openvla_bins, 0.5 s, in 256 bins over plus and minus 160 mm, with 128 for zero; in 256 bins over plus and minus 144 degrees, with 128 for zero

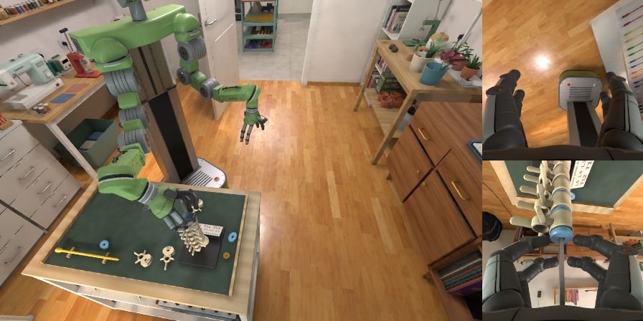R -148 172 695, 68 50 54, -1 -73 69, 30, tips 18 -24 132, 18 22 131, -18 14 130, -18 -14 130. L 64 -149 1217, 6 69 73, -63 59 -51, 126, tips 18 74 147, 18 -74 147, -18 -74 147, -18 74 147. Base. Camera 877, -6 -69 -72

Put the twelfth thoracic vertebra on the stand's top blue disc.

128 129 127 128 128 128 79 128 126 127 128 132 127 128 137 129 128 119 129 128 128 128 128 128 128 255 128 128 128 128 128 128 128 128 128 128 128 128 128 128 128
